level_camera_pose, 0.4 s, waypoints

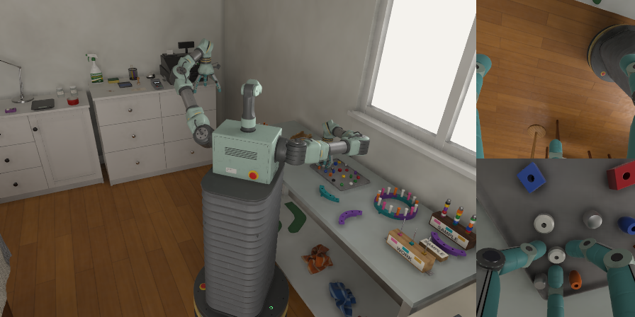R 522 1025 1776, 0 100 0, -44 0 -90, 26, tips 0 -21 146, 18 11 146, -19 11 146. L -175 645 1998, 0 100 0, 94 0 -34, 142, tips 0 82 147, 71 -41 147, -71 -41 147. Base. Camera 1044, 1 49 87, 100 -2 0
R631756694500600500456500410026t500500500i500500500m500500500 L456661750500600500594500466142t500500500i500500500m500500500 B500500500

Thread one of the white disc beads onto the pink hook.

R631757694500600500456500410001t500507500i493496500m507496500
